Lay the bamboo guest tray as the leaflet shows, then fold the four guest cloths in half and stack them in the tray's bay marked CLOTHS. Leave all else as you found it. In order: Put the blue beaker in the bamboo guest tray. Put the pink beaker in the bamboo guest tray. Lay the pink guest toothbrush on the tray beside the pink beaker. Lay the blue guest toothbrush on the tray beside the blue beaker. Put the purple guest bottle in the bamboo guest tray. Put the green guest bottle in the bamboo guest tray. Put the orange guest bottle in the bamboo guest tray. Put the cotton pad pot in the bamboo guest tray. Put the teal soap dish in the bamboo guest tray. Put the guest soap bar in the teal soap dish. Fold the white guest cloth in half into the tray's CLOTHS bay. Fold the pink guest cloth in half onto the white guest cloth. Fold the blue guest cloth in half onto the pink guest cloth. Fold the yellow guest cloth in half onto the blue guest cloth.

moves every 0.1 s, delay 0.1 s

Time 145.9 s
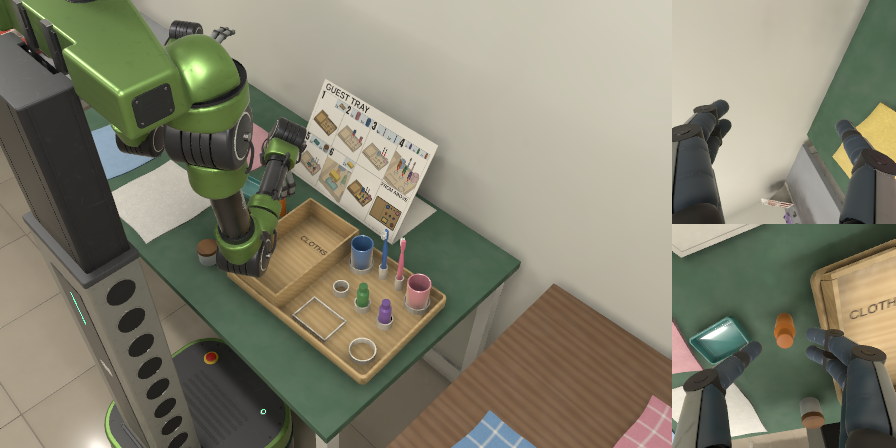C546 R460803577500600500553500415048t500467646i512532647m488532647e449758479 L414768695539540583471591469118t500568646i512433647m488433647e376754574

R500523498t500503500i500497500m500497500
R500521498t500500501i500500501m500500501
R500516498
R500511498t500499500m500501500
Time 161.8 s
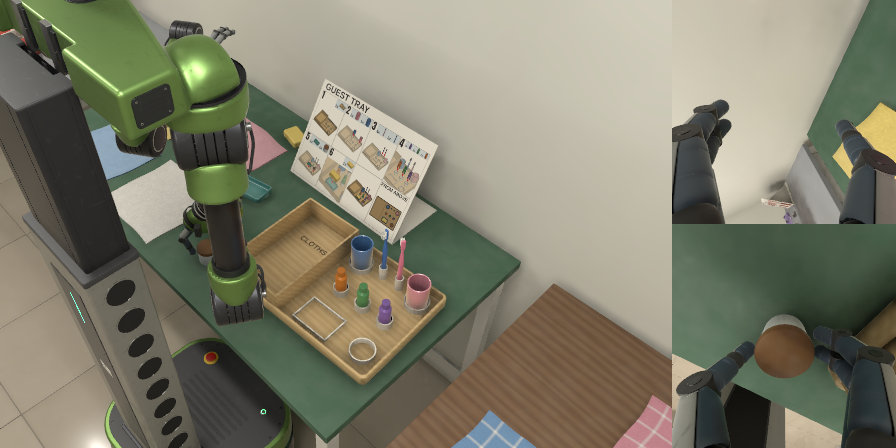C546 R414819534500600500600500492061t500461645i512538647m488539647e448758448 L414768695539540583471591469118t500568646i512433647m488433647e377754574

Rt500505500i500495500m500495500
Rt500505500i500495500m500495500
Rt500505500i500495500m500495500
Rt500505500i500495500m500495500
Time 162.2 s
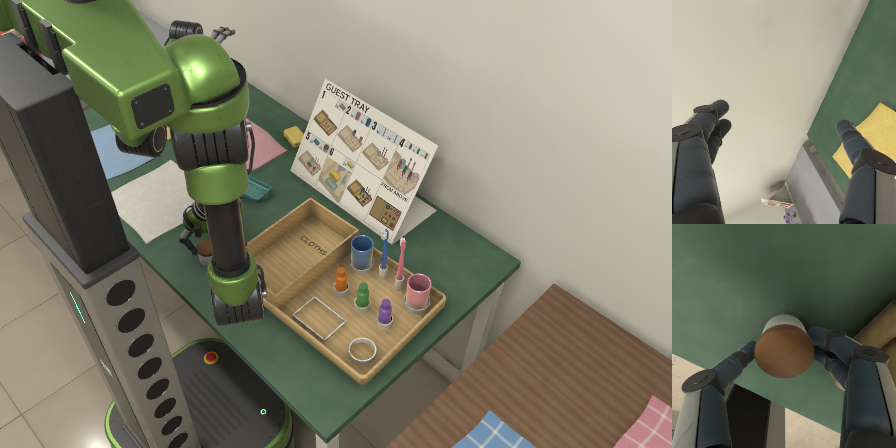C546 R414819534500600500600500492050t500466646i512533647m488533647e448758448 L414768695539540583471591469118t500568646i512433647m488433647e377754574

Rt500499500i500501500m500495500
Rt500503500i500498500m500498500
Rt500508498i500494499m500495499
Rt500514497i500490498m500492498
Rt500514497i500489498m500490498
Rt500514497i500488498
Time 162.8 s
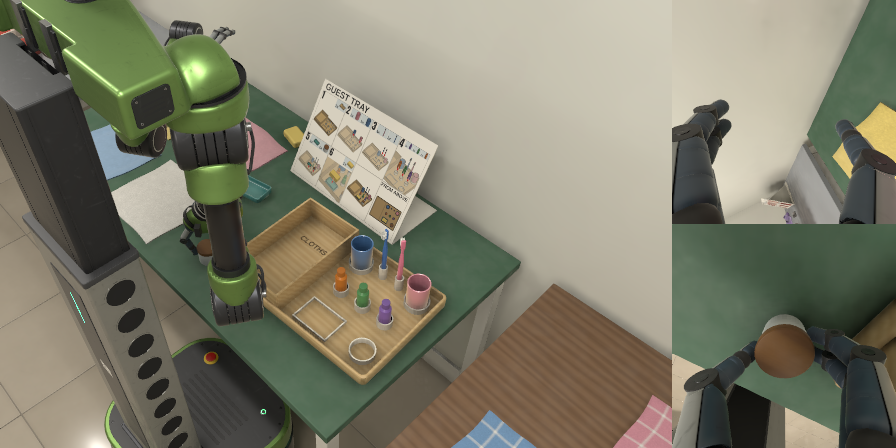C546 R414819534500600500600500492046t500468645i512532647m488531647e448758448 L414768695539540583471591469118t500568646i512433647m488433647e377754574

Rm500490498
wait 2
R500496499
R500492499
R500484499
R500476499
R500467498
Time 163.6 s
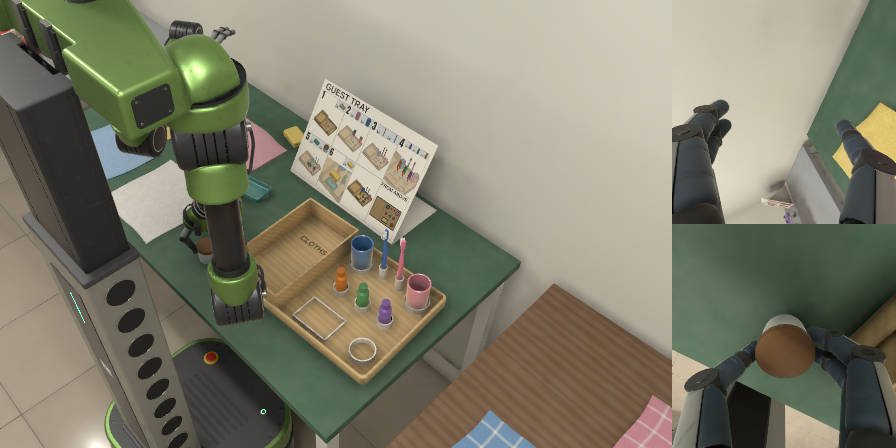C546 R414816534500600500600500492046t500468645i512532647m488531647e448758448 L414768695539540583471591469118t500568646i512433647m488433647e377754574

R501460499
R505458499500502500500
R511460499500504500500
R521467499500508500500
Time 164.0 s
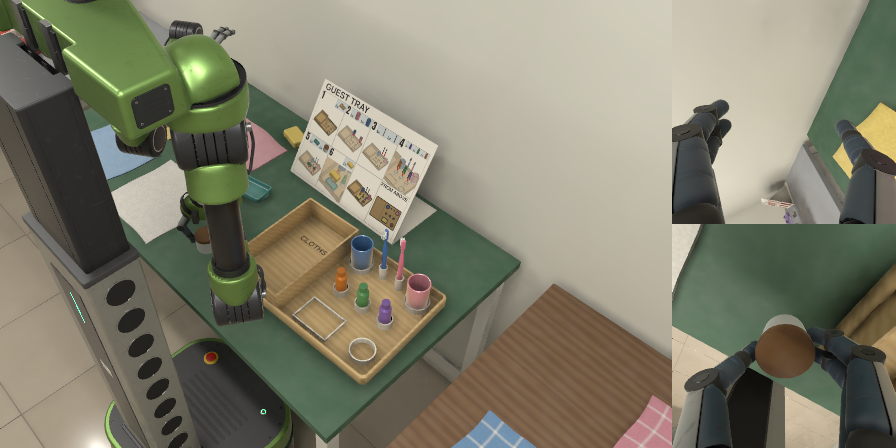C546 R415803534500600500600500491046t500468645i512532647m488531647e447758448 L414768695539540583471591469118t500568646i512433647m488433647e377754574

R531474499500512500500
R542482499500516500500
R550488499500519500500
R556493498500522499500
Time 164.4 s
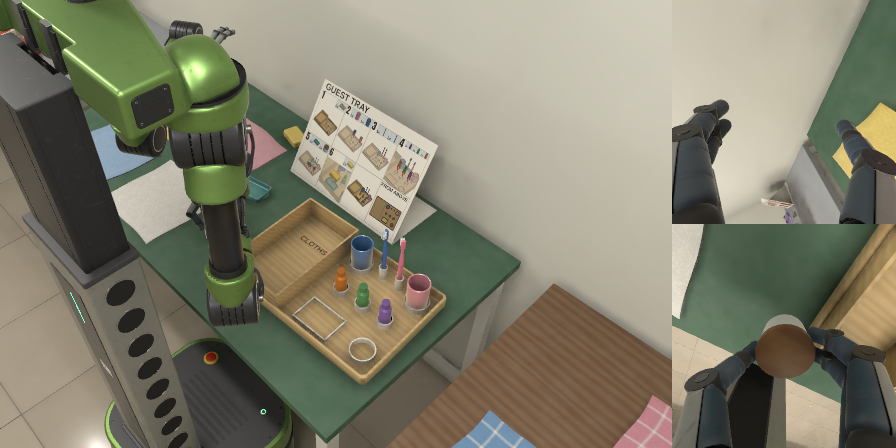C546 R425795534499600500597501478046t500468645i512532647m488531647e445758445 L414768695539540583471591469118t500568646i512433647m488433647e377754574

R558495498500523499500
R559495499500523499500
R560495499500523499500
R560496497500523499500
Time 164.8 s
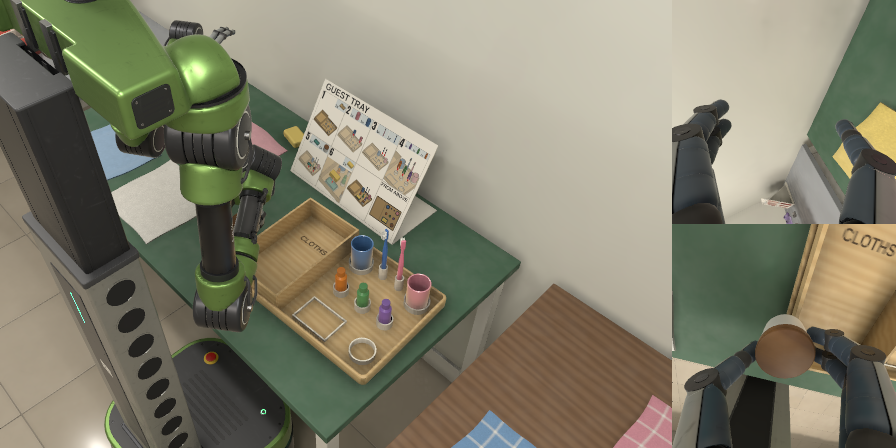C546 R444793534499600500589501454046t500468645i512532647m488531647e439757444 L414768695539540583471591469118t500568646i512433647m488433647e377754574

R559496495500523499500
R558496490500524499500
R556496485500524499500
R554497478500524499500
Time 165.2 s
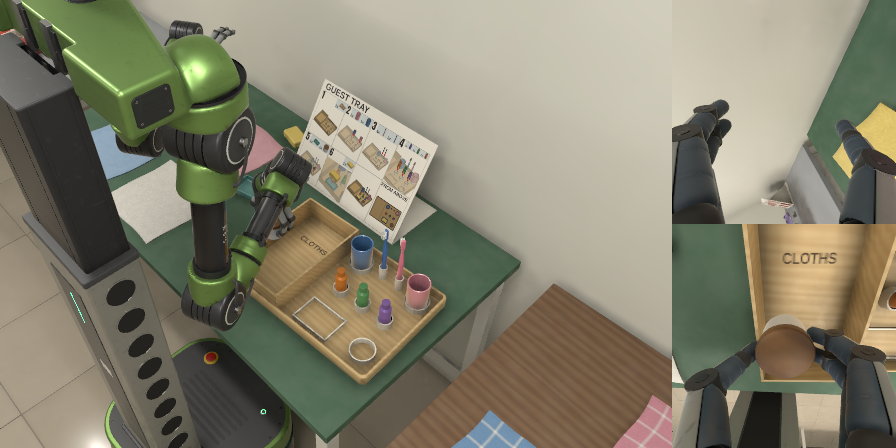C546 R463792532499600500574501432046t500468645i512532647m488531647e435757447 L414768695539540583471591469118t500568646i512433647m488433647e377754574

R552497472500523499500
R551498467499523499500
R550498464499523499500
R549498462499523499500
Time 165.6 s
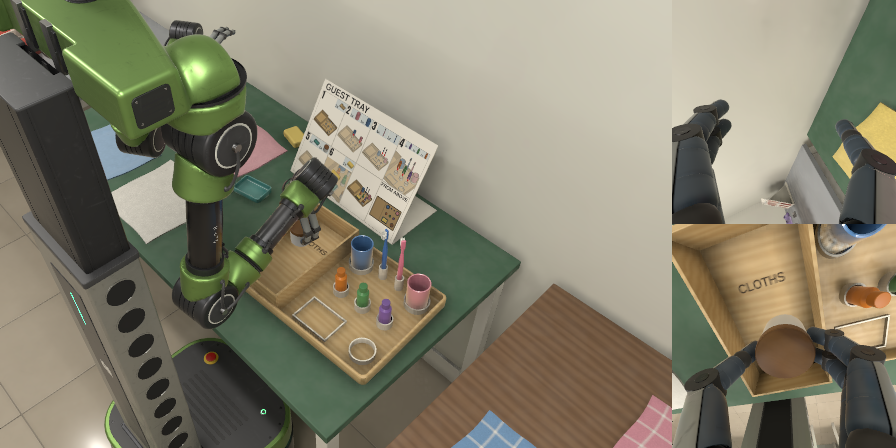C546 R480791523499600501554501416046t500468645i512532647m488531647e430757450 L414768695539540583471591469118t500568646i512433647m488433647e376754574

R547498461499523499500
R545499458499523499500
R542499455499523499500
R537500451500523499500
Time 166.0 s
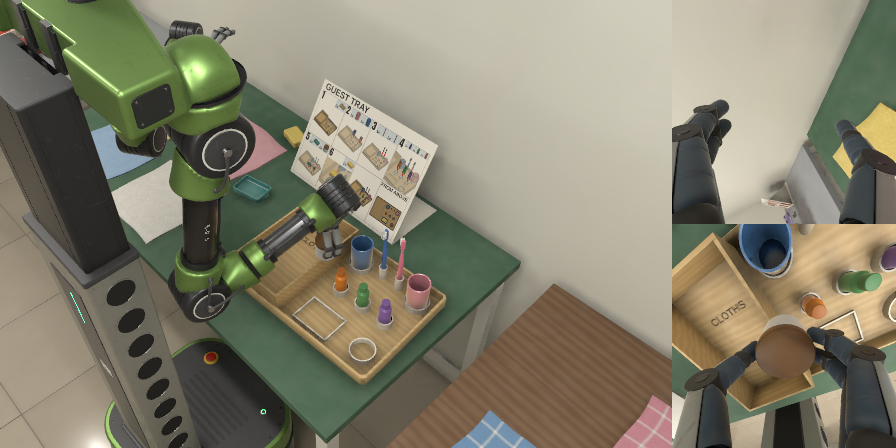C546 R495791511499600500530501405046t500468645i512532647m488531647e427757455 L414768695539540583471591469118t500568646i512433647m488433647e376754574

R534500447500523499500
R530500445499523499500
R528501443499523499500
R524503442499521500500
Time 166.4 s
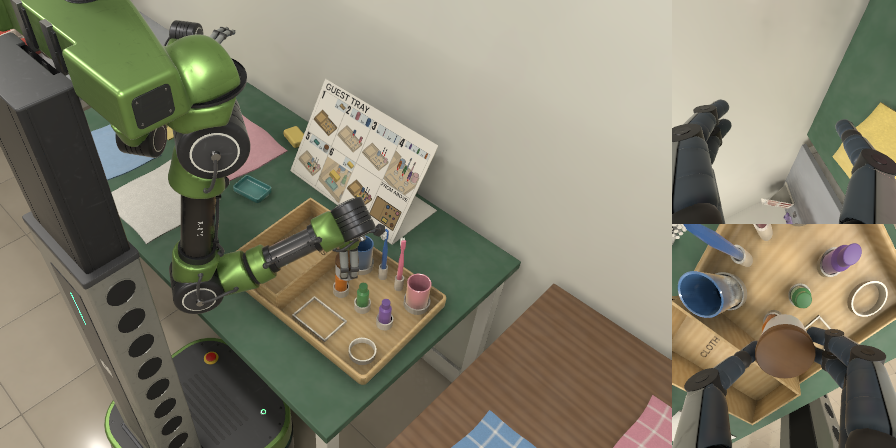C546 R506791494500600501505501400046t500468645i512532647m488531647e426757460 L414768695539540583471591469118t500568646i512433647m488433647e376754574

R520505440499519500500
R514508439499517500500
R509511440499515499500
R505515446499512499500
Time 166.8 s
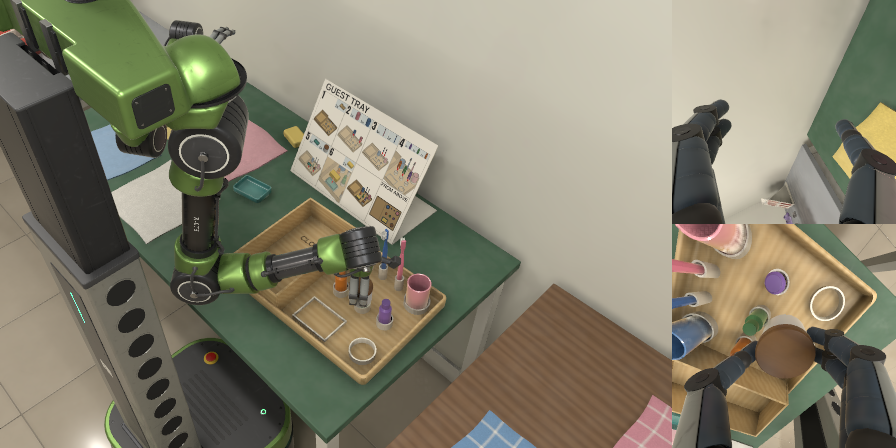C546 R512792475499600501483501401046t500468645i512532647m488531647e427758466 L414768695539540583471591469118t500568646i512433647m488433647e377754574

R502518454499509500500
R501522466499506500500
R500525477499504500500
R500527487
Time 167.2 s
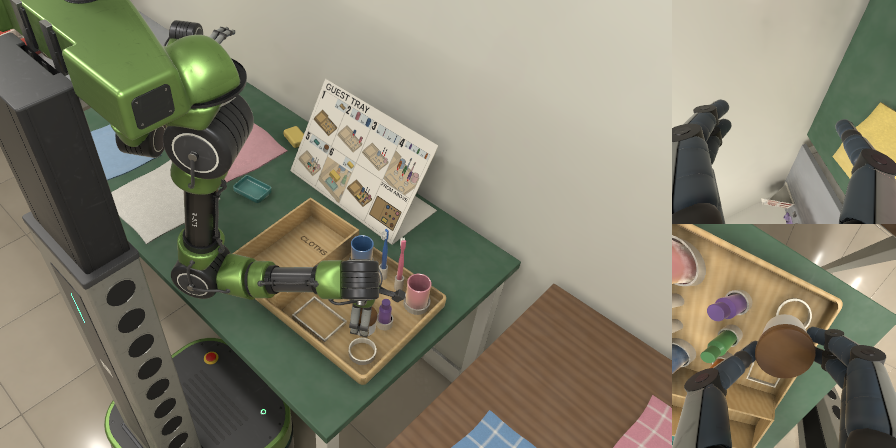C546 R513798461500600501473501404046t500468645i512532647m488531647e428758469 L414768695539540583471591469118t500568646i512433647m488433647e377754574

R499527494
R499524497
R499521499
R500515499
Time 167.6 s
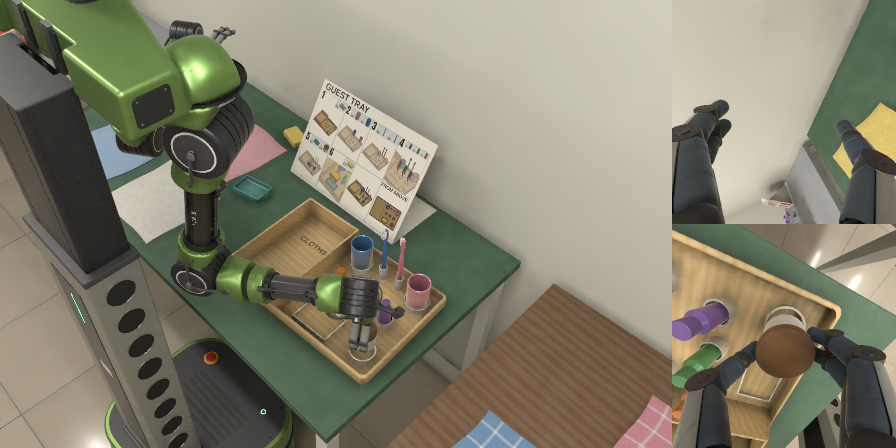C546 R513807459500600500472500404046t500468645i512532647m488531647e427757469 L414768695539540583471591469118t500568646i512433647m488433647e377754574

R500511499
hold
hold
hold
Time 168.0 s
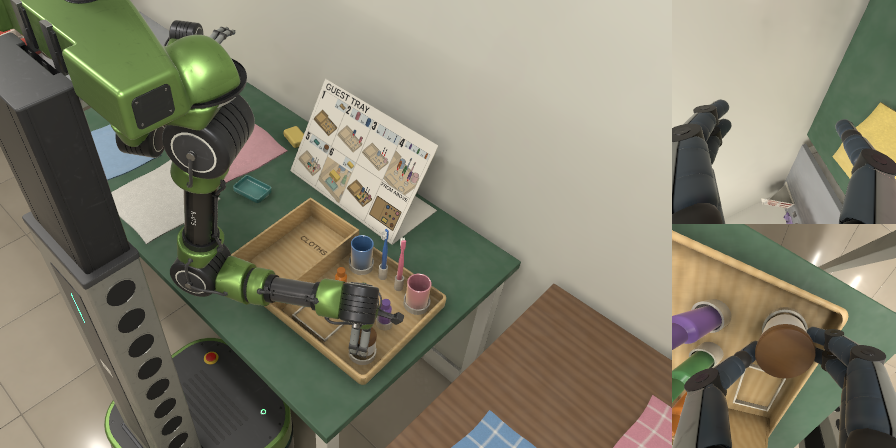C546 R513811459500600500472500404046t500468645i512532647m488531647e427757469 L414768695539540583471591469118t500568646i512433647m488433647e377754574

hold
R499500499
R498502499
R497504500
R497505500
R498506500
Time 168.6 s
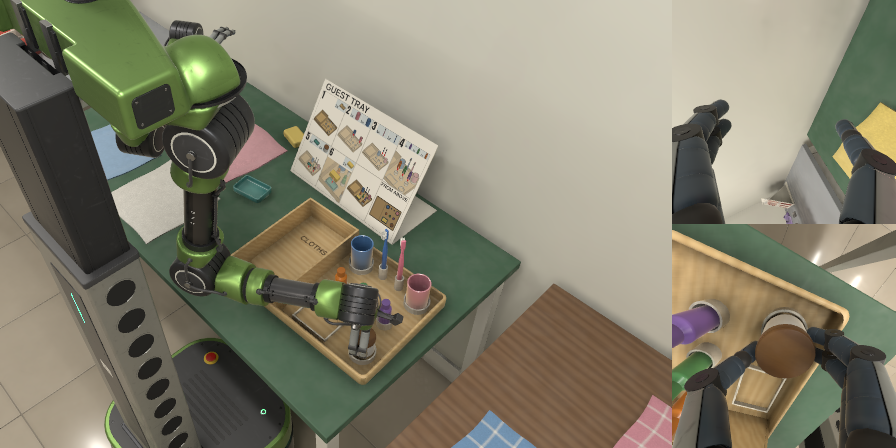C546 R513811459500600500472500404046t500468645i512532647m488531647e426757470 L414768695539540583471591469118t500568646i512433647m488433647e377754574

R499506499
R500506499
R500506499
R500506499
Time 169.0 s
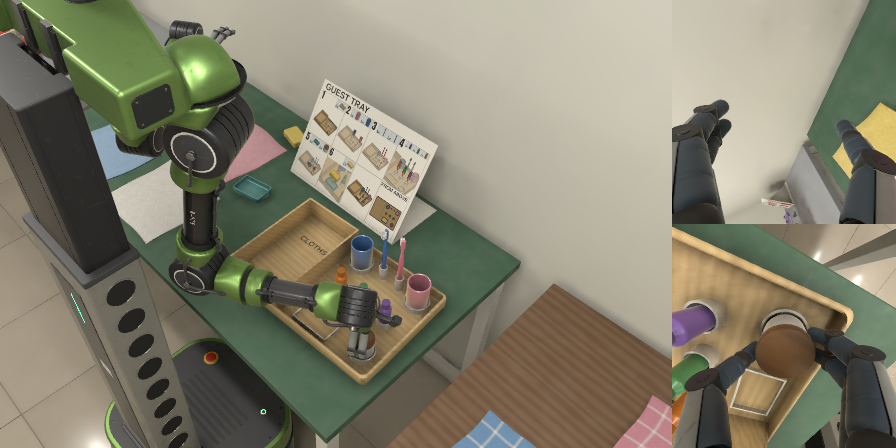C546 R513814459500600500472500404046t500468645i512532647m488531647e426757470 L414768695539540583471591469118t500568646i512433647m488433647e377754574

R499506499
R499506499
R499506499
R500506499
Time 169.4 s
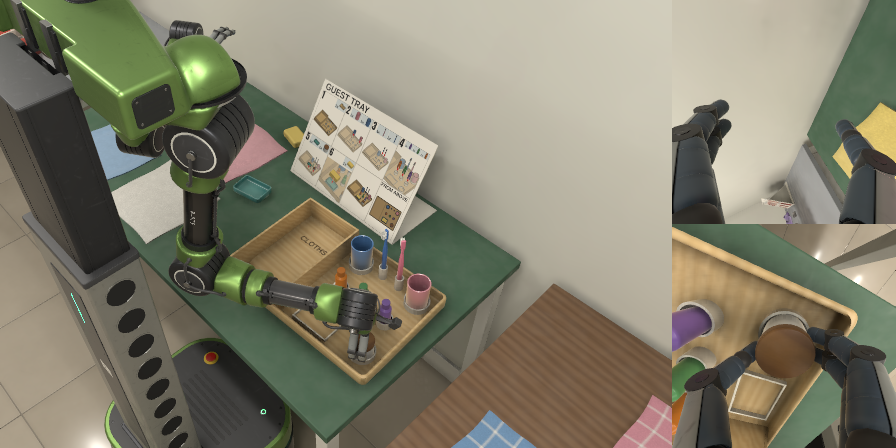C546 R513815459500600500472500404046t500468645i512532647m488531647e426757470 L414768695539540583471591469118t500568646i512433647m488433647e377754574

R500506499
R500506499
hold
R499499499
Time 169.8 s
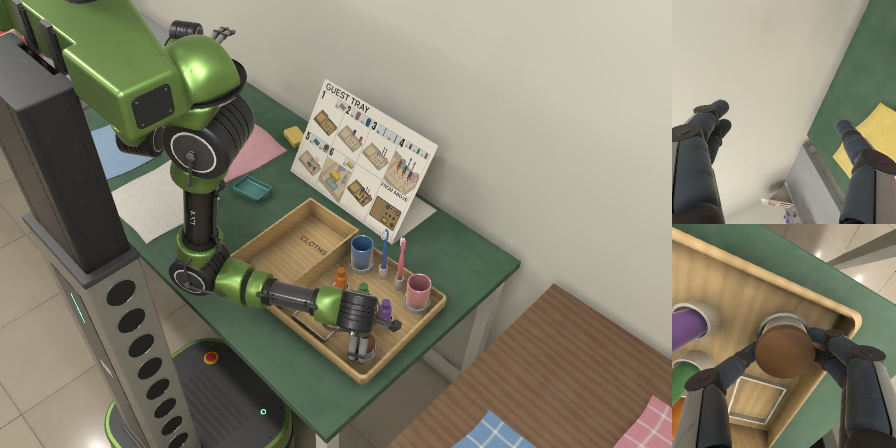C546 R513817459500600500472500404046t500468645i512532647m488531646e426757470 L414768695539540583471591469118t500568646i512433647m488433647e377754574

hold
hold
hold
hold
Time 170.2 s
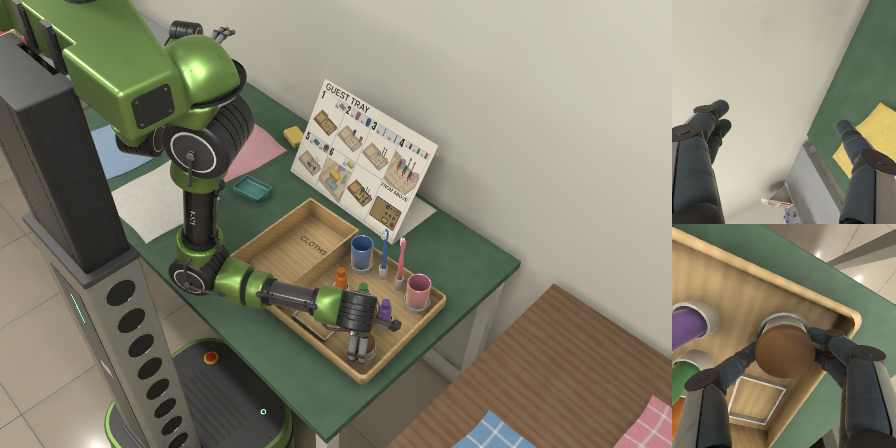C546 R513817459500600500472500404046t500468645i512532647m488531646e426757470 L414768695539540583471591469118t500568646i512433647m488433647e377754574

hold
R500500500t500508499i500492499m500493499
Rt500502500i500498500m500498500
Rt500499500i500501500m500501500
Rt500498500i500502500m500502500
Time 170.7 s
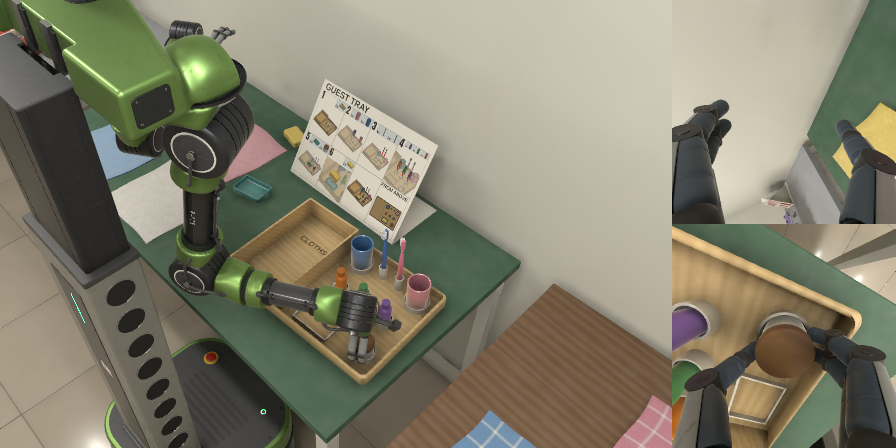C546 R513817459500600500472500404049t500467646i512533647m488531647e426757470 L414768695539540583471591469118t500568646i512433647m488433647e377754574

Rt500497500i500504500m500504500
Rt500495500i500505500m500506500
Rt500492500i500507500m500508500
Rt500494500i500505500
hold
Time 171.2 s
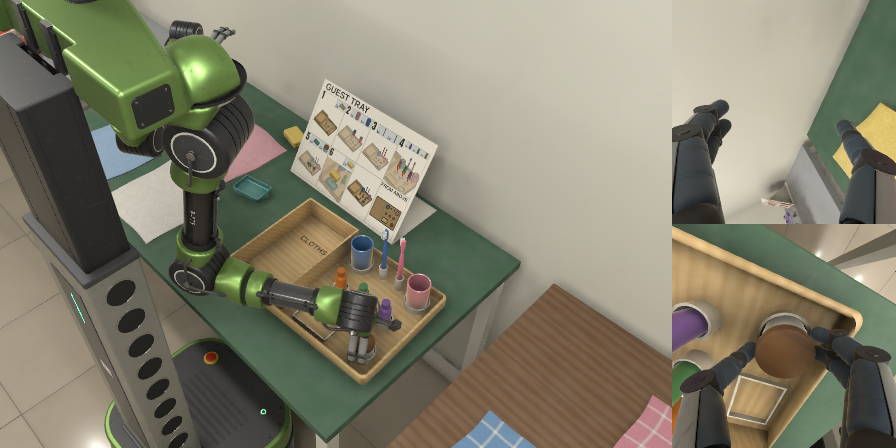C546 R513817459500600500472500404062t500460646i512539647m488538647e426757470 L414768695539540583471591469118t500568646i512433647m488433647e377754574

hold
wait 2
R499497499 L501500498499499499500
R499493499 L502501496498498497500
R499487499 L505503492497496495500
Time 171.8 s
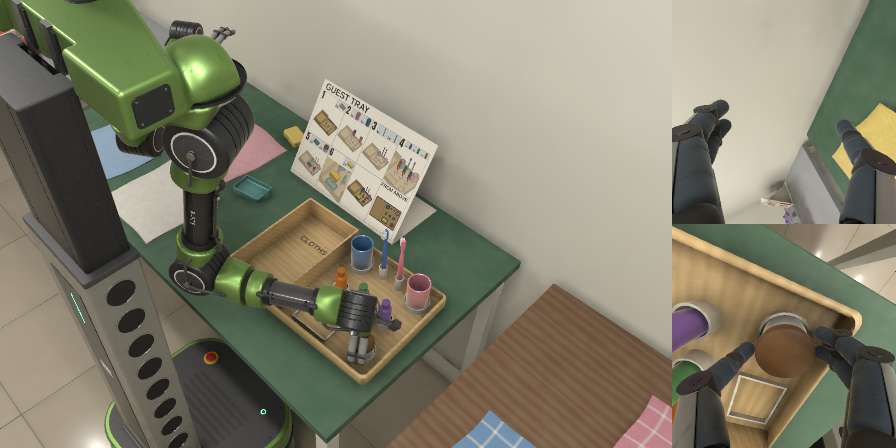C546 R513816459500600500472500404065t500458646i512541647m488541647e426757470 L414769695538541583473591468118t500568646i512433647m488433647e377754574

R500481498 L508505488495493492500
R501475496500502500500 L511508484493491489500
R502471493500504500500 L514511480491489487500
R504472486500507500500 L515513477489487486500
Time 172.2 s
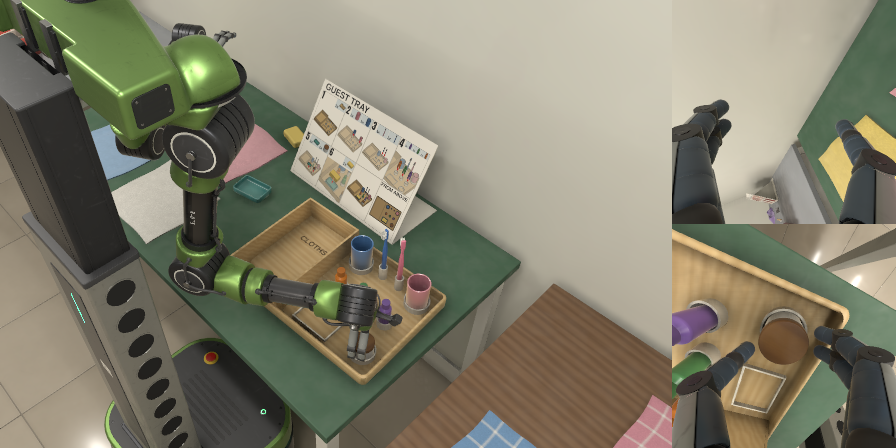C546 R513809458500600500470500405065t500458646i512541647m488541647e426757470 L417771690535543583486590460118t500568646i512433647m488433647e377755571

R505475479500510501500 L515514475488486486500
R507480470499515501500 L515514474487486486500
R508485463499519501500 L515515472486486487500
R507489457499521500500 L514516471486486487500
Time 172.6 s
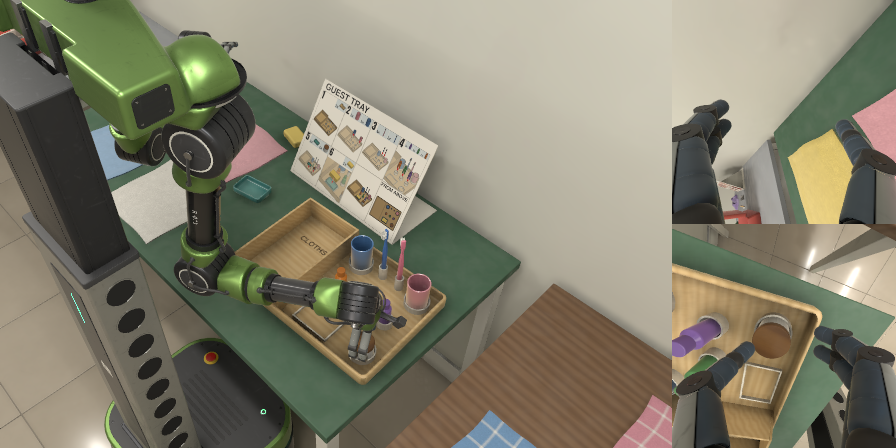C546 R515802450499600500457499410066t500458646i512541647m488541647e430758470 L422776682529550582507584446118t500568646i512433647m488433647e377756567

R506490454499523500500 L514516469485486488500
R504491452499523500500 L513517467484487489500
R502491451499523501500 L512517466484487489500
R500490451499523500500 L512517465484487490500
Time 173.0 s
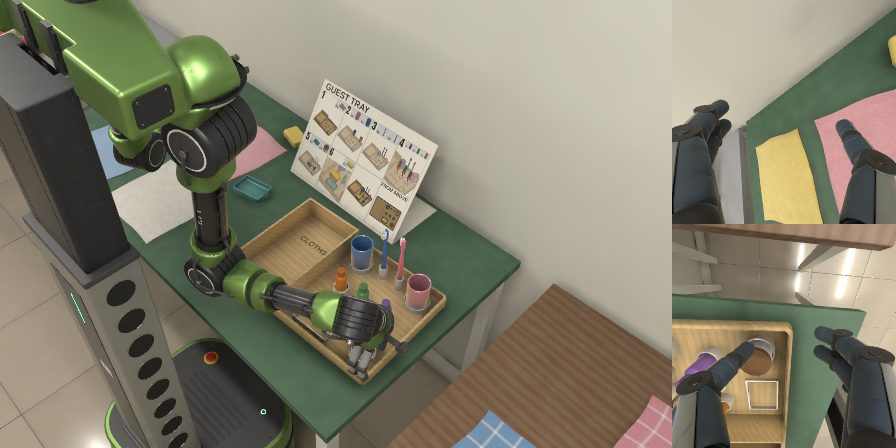C546 R517799435499600499435499424066t500458646i512541647m488541647e436759469 L426782672523560576526572436118t500568646i512433647m488433647e377757563

R497490451499524500500 L511518464483486491500
R495489450499524500500 L511517462482486492500
R492489450500524500500 L510517461482486493500
R489489450500523500500 L509516458481487494500
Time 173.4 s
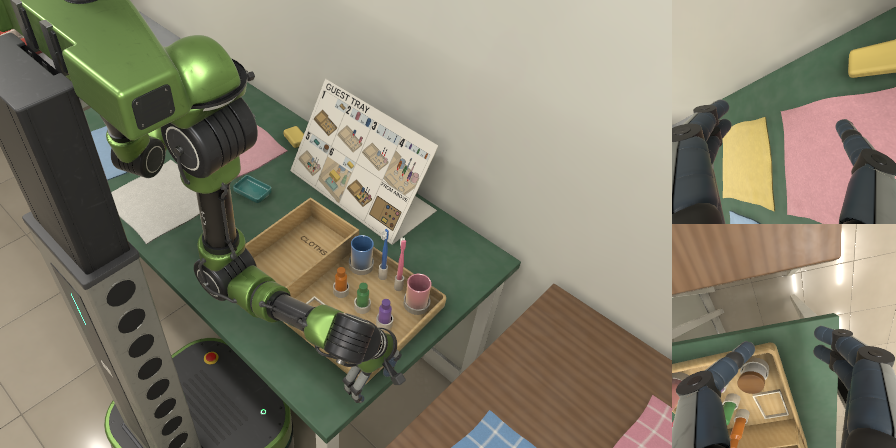C546 R516796421499600500419499441066t500458646i512541647m488541647e440759468 L430787661519571568541557429118t500568646i512433647m488433647e376758560

R487489450500523499500 L509515457481487494500
R485489451499523499500 L508515456480487495500
R483489453499522499500 L507515455480488496500
R483490459500520500500 L506513454480488497500
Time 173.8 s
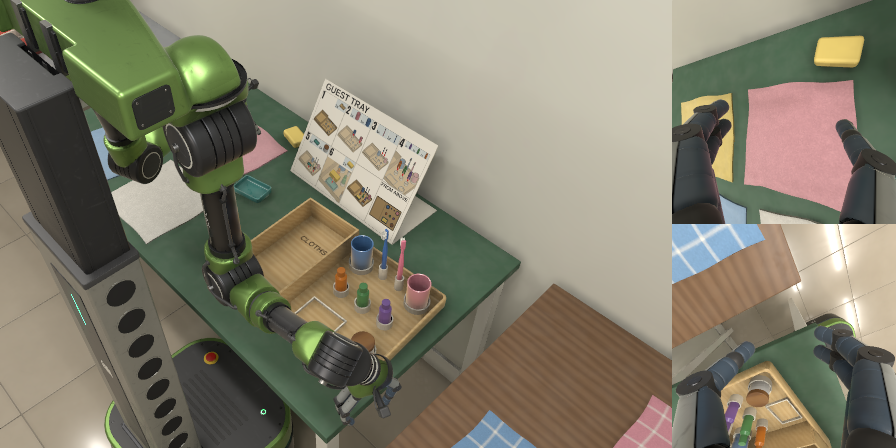C546 R511792403500600500406500467066t500458646i512541647m488541647e445759463 L433794645513584552557537426118t500568646i512433647m488433647e375758555

R485491465500517500500 L506512453480488498500
R488493474500513500500 L504511451479488499500
R491495481499509500500 L504509450479488500500
L503508449479489501500
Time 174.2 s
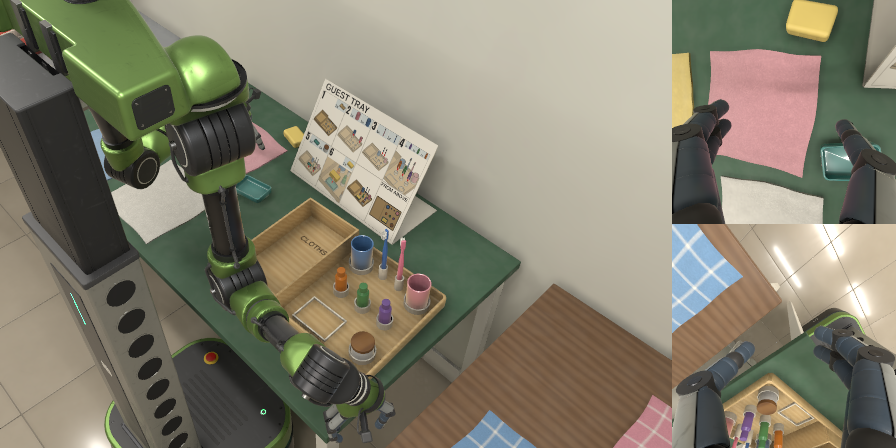C546 R507790393500600500401500483066t500458646i512541647m488541647e447759460 L434798629508594533567519429118t500568646i512433647m488433647e373759551

L502507449479489502500
L501506451480490502500
L500507454481490503500
R499499500 L501510460484492503500
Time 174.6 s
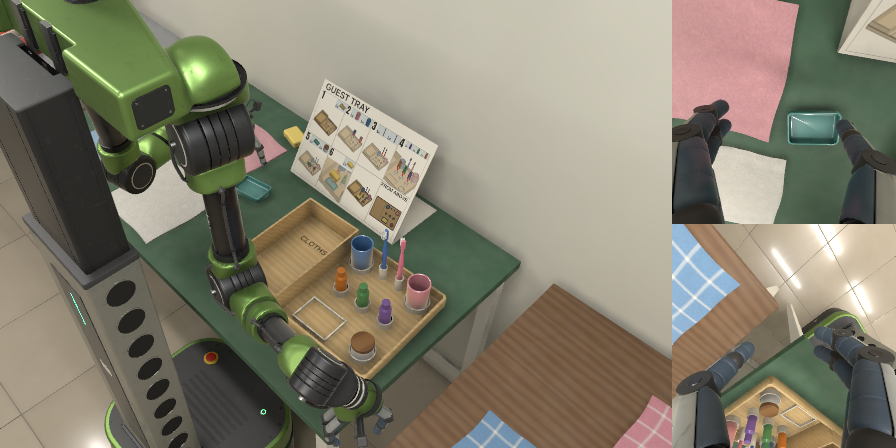C546 R506790392500600500401500485066t500458646i512541647m488541647e447759460 L435800614504599515574507434118t500568646i512433647m488433647e372759548

L502513467487493502500
L503518474492494501500
L504521481495495500500
L504521487498496500500
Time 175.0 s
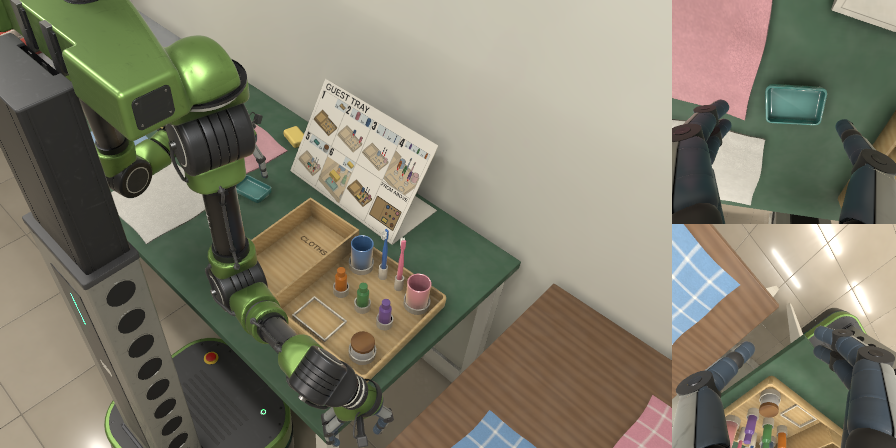C546 R506789392500600500401500485066t500458646i512541647m488541647e447759460 L436805603500600501580500440118t500568646i512433647m488433647e370759545

L504519491499497500500
L502514494
L501510496500498500500
hold
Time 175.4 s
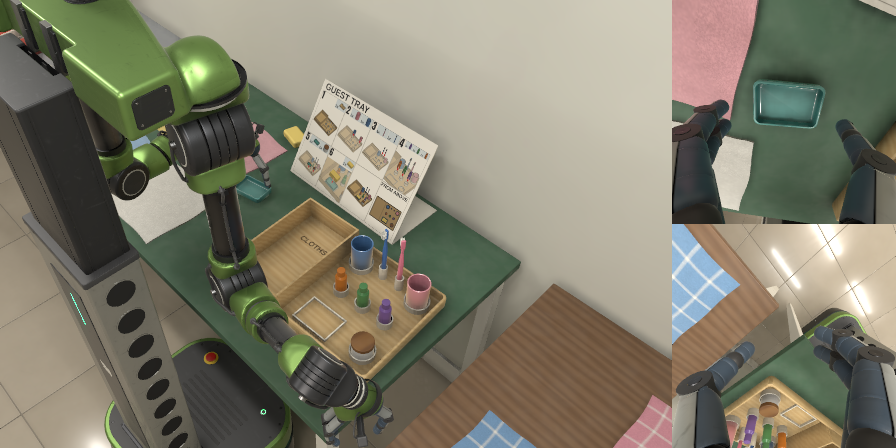C546 R506789392500600500401500485066t500458646i512541647m488541647e447759460 L437811600500600500582500442118t500568646i512433647m488433647e369759543

hold
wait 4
L499500501
R498499501
hold
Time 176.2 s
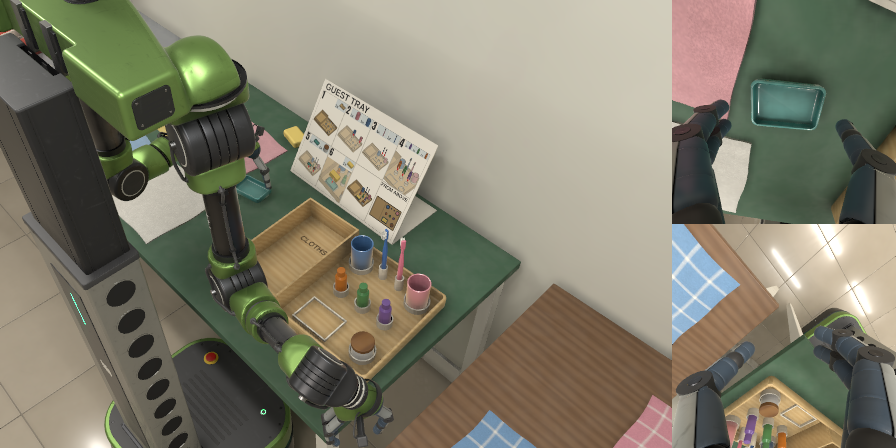C546 R506789392500600500401500485066t500458646i512541647m488541647e447759460 L437811600500600500582500443118t500568646i512433647m488433647e369759543

hold
R499500500
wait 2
L499502500
L499504500
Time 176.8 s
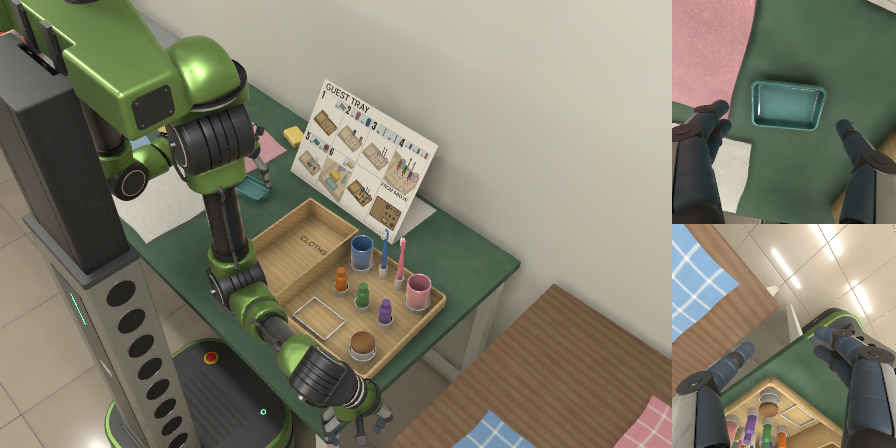C546 R506790392500600500401500485066t500458646i512541647m488541647e446759460 L437812600500600500582500443118t500568646i512433647m488433647e369759543

L500508500
L500512500i500499500m500499500
L501516500t500496501i500502501m500502501
L501518500t500499500i500501500m500501500
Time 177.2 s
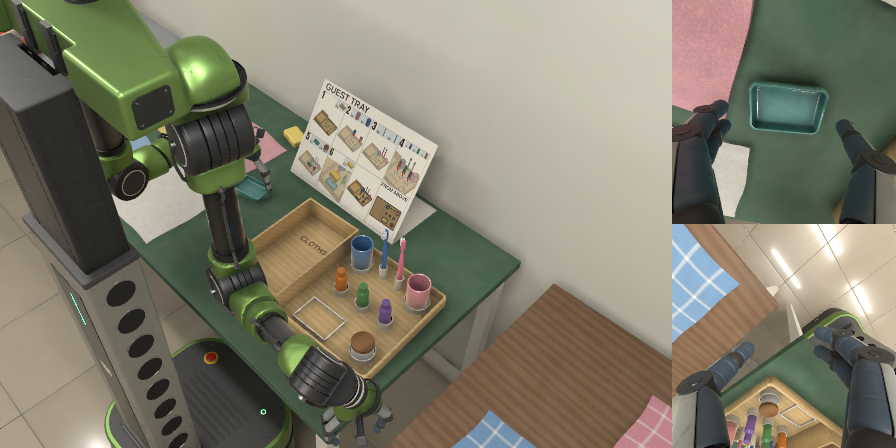C546 R506790392500600500401500485066t500458646i512541647m488541647e446759460 L437815600500600500582500443118t500567646i512432647m488433647e369759543

L501519500500501500500t500497501i500503501m500503501
L500517500t500501499i500501499m500500499
L500513499t500498500i500501500m500501500
L500509499t500494501i500503501m500504501
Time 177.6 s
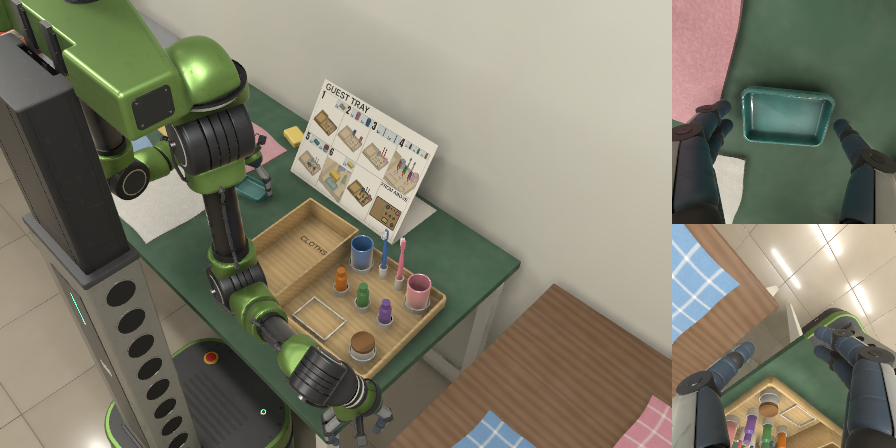C546 R506790392500600500401500485066t500458646i512541647m488541647e446759460 L438821600500600500582500442114t500566646i512435647m488434647e369759544

Lt500501499i500499499m500500499
L499502500t500503499m500499499
Li500498499
hold
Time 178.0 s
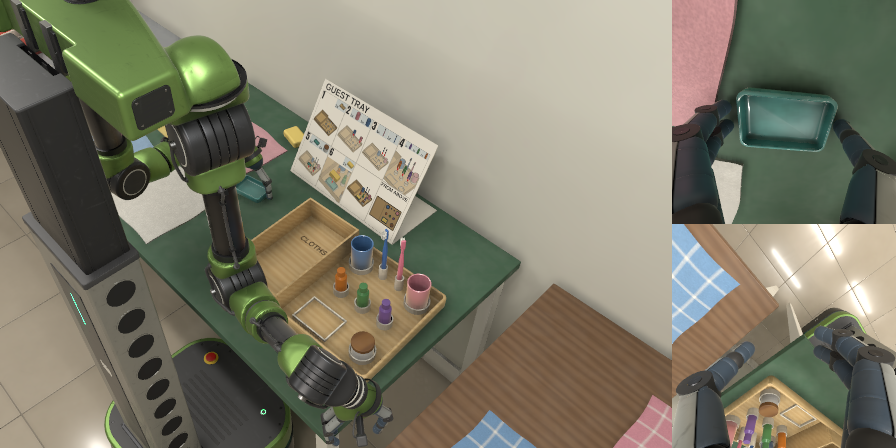C546 R506790392500600500401500485066t500458646i512541647m488541647e446759460 L438822600500600500581500442115t500567645i512434647m488435647e369759544

hold
Lt500495500i500505500m500505500
hold
Lt500495500i500505500m500505500
Lt500495500i500505500m500505500
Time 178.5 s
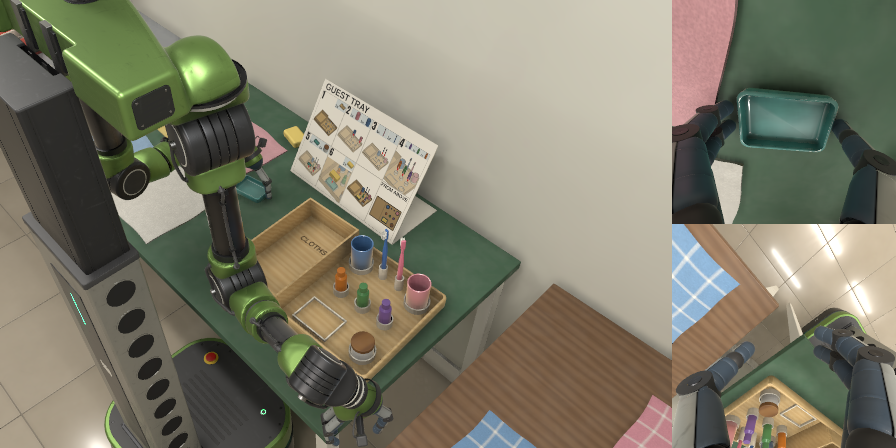C546 R506790392500600500401500485066t500458646i512541647m488541647e446759460 L438822600500600500582500442106t500562645i512439647m488439647e369759544

Lt500495500i500505500m500505500
Lt500499500i500505500m500505500
Lt500501500i500505500m500505500
Li500505500m500501500
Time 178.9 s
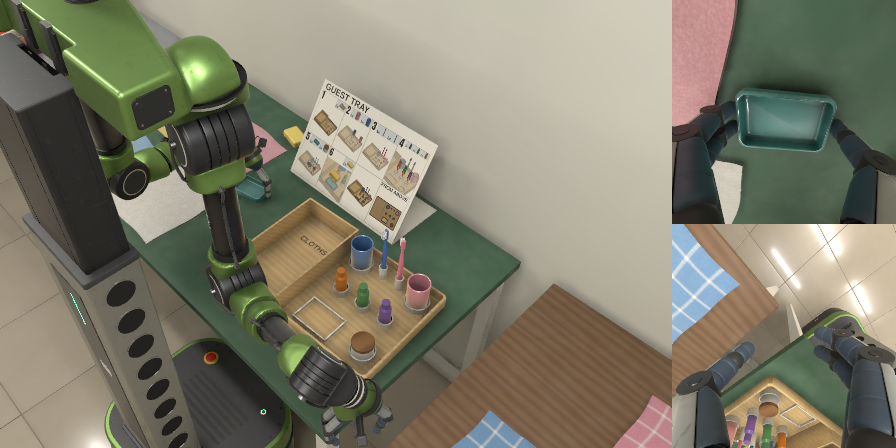C546 R506790392500600500401500485066t500458646i512541647m488541647e446759460 L438822600500600500581500442099t500560645i512444646m488444646e369759544

Lt500494501i500502501m500502501
Lt500488501i500504501m500505501
Lt500484501i500507501m500509501
Lt500487501i500509501m500510501
Li500510501m500511501
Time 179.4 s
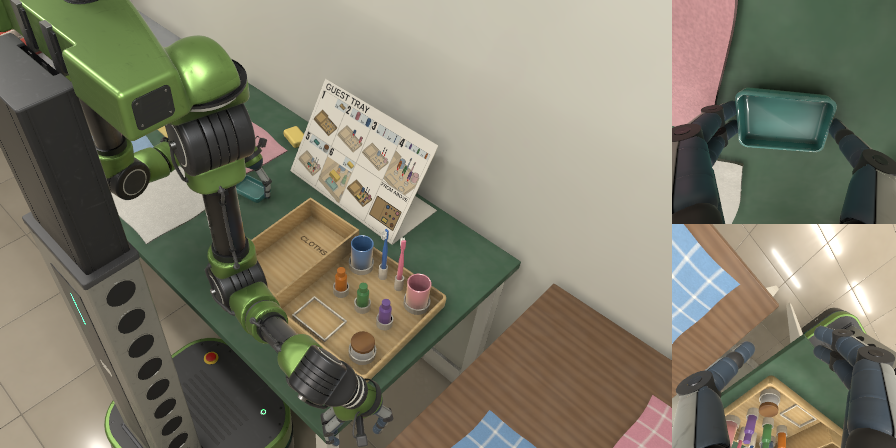C546 R506790392500600500401500485066t500458646i512541647m488541647e446759460 L438822600500600500582500442095t500557646i512444647m488444647e369759544

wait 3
L499497500
L499494500
L499487500
L499481500
L500473499
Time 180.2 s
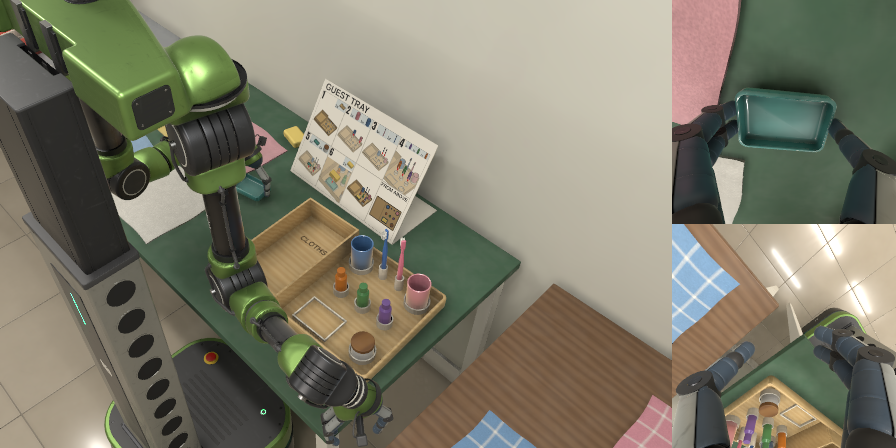C546 R506790393500600500401500485066t500458646i512541647m488541647e446759460 L438819600500600500581500442095t500557646i512444647m488444647e369759544

L500467498
L502465494
L504466488
L508469479
